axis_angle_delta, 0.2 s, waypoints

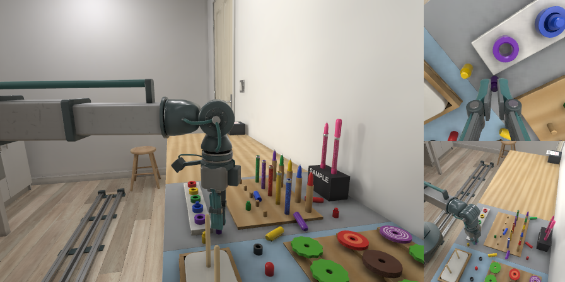R 782 -136 855, 0 0 -100, 47 88 0, 8. Base. Camera 701 -599 1141, 15 96 -22, 99 -15 -2

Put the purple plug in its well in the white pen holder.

position: -3.1 3.0 3.5; rotation: 0.00 0.00 1.00 26.0; gripper: 0.0
base: 0.0 0.1 0.0
